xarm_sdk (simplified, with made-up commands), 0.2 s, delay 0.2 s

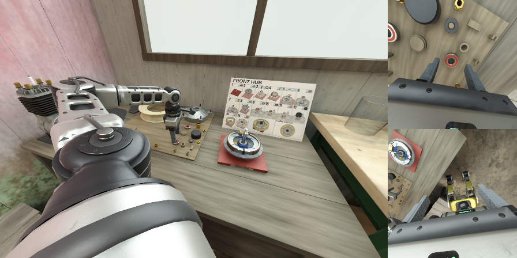R 340 25 488, 0 0 -100, 0 -100 0, 110. L 265 561 56, 0 0 -100, -63 -78 0, 58. Base. Head 60 35. Camera 85 76 449, 42 71 -57, 86 -51 0
right.set_servo_cartesian([340.4, 25.0, 488.0, -179.9, 0.0, 0.0])
right.set_gripper_position(850)
left.set_servo_cartesian([265.5, 561.3, 56.3, -179.8, 0.0, -38.8])
left.set_gripper_position(448)
base.move(0.0, 0.0, 0.0)
head.move(59.6, 34.5)

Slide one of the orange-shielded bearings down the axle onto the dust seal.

right.set_servo_cartesian([340.5, 25.0, 488.0, -180.0, 0.0, 0.0])
left.set_servo_cartesian([262.8, 562.8, 55.0, -179.8, 0.4, -38.8])
head.move(59.5, 34.5)
